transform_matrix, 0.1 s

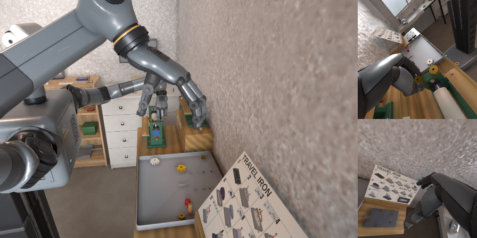R 413 -331 590, 0 0 -100, 91 -42 0, 96, tips 17 -13 122, 29 106 123, 6 107 125, -18 107 121. L 500 456 196, 0 -1 -100, 7 100 -1, 19, tips 18 -28 123, 25 -64 125, 6 -64 125, -13 -41 58. Base. Camera 339 -730 775, 20 88 -44, 97 -22 1
right matrix: 0.423 0.906 -0.002 0.413 0.906 -0.423 0.003 -0.331 0.002 -0.003 -1.000 0.590; gripper: 0.096; thumb: 0.017 -0.013 0.122; index: 0.029 0.106 0.123; middle: 0.006 0.107 0.125; ring: -0.018 0.107 0.121
left matrix: -0.998 0.071 -0.003 0.500 0.071 0.997 -0.007 0.456 0.003 -0.007 -1.000 0.196; gripper: 0.019; thumb: 0.018 -0.028 0.123; index: 0.025 -0.064 0.125; middle: 0.006 -0.064 0.125; ring: -0.013 -0.041 0.058
base: 0.000 0.000 0.000

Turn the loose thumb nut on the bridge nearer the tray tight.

right matrix: 0.423 0.906 -0.003 0.412 0.906 -0.423 0.004 -0.331 0.002 -0.004 -1.000 0.590
left matrix: -0.997 -0.080 -0.002 0.500 -0.080 0.997 -0.003 0.456 0.002 -0.002 -1.000 0.196; gripper: 0.023; thumb: 0.017 -0.025 0.123; index: 0.025 -0.067 0.125; middle: 0.006 -0.068 0.125; ring: -0.013 -0.042 0.057
